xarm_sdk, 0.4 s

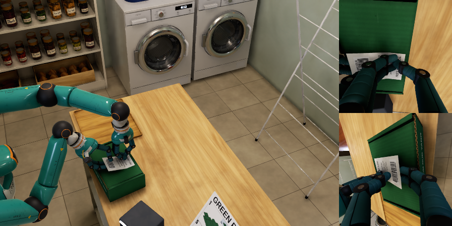R 494 -16 961, 55 -12 -82, -83 4 -56, 19, tips 0 -19 145, 12 17 147, -12 18 146. L 576 4 944, -1 0 -100, 99 10 -1, 0, tips 0 2 143, 12 -3 145, -12 -4 145. Base. Camera 334 -995 2044, 31 69 -65, 91 -40 0
right.set_servo_cartesian([494.5, -16.0, 961.3, -145.8, -4.6, -96.0])
right.set_gripper_position(128)
right.move_thumb(0.0, -18.8, 145.4)
right.move_index(11.5, 16.8, 146.5)
right.move_middle(-11.5, 17.7, 146.3)
left.set_servo_cartesian([576.4, 4.4, 943.9, -179.5, 0.1, 96.0])
left.set_gripper_position(0)
left.move_thumb(0.0, 2.3, 142.7)
left.move_index(11.5, -3.4, 144.6)
left.move_middle(-11.5, -3.8, 144.7)
base.move(0.0, 0.0, 0.0)

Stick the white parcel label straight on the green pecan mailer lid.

right.set_servo_cartesian([495.1, -16.0, 962.7, -146.0, -4.5, -96.0])
right.set_gripper_position(134)
right.move_thumb(0.0, -18.7, 145.2)
right.move_index(11.5, 18.3, 146.5)
right.move_middle(-11.5, 17.8, 146.4)
left.set_servo_cartesian([578.2, 5.2, 935.7, -179.5, 0.0, 96.0])
left.move_thumb(0.0, -25.7, 123.7)
left.move_index(11.5, 19.6, 131.6)
left.move_middle(-11.5, 18.1, 132.1)
